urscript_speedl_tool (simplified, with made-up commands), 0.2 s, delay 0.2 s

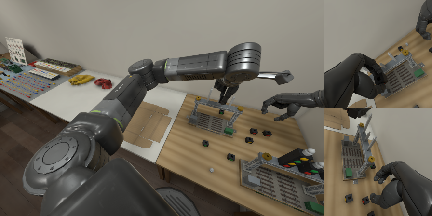R 463 396 312, -7 100 -1, -46 -2 89, 31, tips 14 23 124, 24 70 125, 6 70 125, -10 40 66, -22 39 59. L 248 327 352, -1 100 0, -43 -1 -90, 22, tips 15 -28 125, 24 -64 126, 6 -65 125, -10 -43 56, -22 -42 51. Base. Head 40 43. Camera 587, -3 73 69, 100 5 0

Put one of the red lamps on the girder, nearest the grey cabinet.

right: speedl(in_tool([0.000, 0.000, 0.000, 0.00, 0.00, 0.00]), a=5)
right: rq_move(171)
right: set_thumb([0.000, 0.000, 0.000])
right: set_index([0.000, 0.000, 0.000])
right: set_middle([0.000, 0.000, 0.000])
right: set_ring([0.000, 0.000, 0.000])
right: set_little([0.000, 0.000, 0.000])
left: speedl(in_tool([-0.100, -0.142, -0.094, -0.02, 0.01, -0.10]), a=5)
left: rq_move(238)
left: set_thumb([0.000, 0.000, 0.000])
left: set_index([0.000, 0.000, 0.000])
left: set_middle([0.000, 0.000, 0.000])
left: set_ring([0.000, 0.000, 0.000])
left: set_little([0.000, 0.000, 0.000])
set_base([0.000, 0.000, 0.00])
set_head([0.00, 0.00])
